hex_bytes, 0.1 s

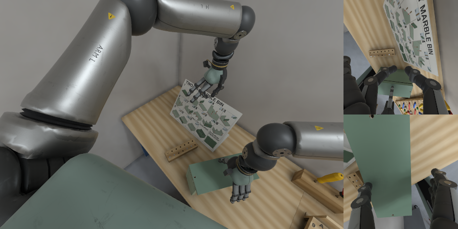R 235 569 128, 0 100 -1, 21 -1 -98, 126, tips 0 -76 145, 23 74 147, 0 74 146, -23 74 147. L 181 406 456, -1 100 -1, 96 1 29, 16, tips 0 18 145, 23 -102 129, 0 -16 147, -23 -102 129. Base. Camera 775, 0 77 64, 100 0 0

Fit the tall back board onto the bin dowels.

8028028307FA8197E6000800800800800800800800800800800800800800800800800800800DEC800800800800800800800800800800800800800800800
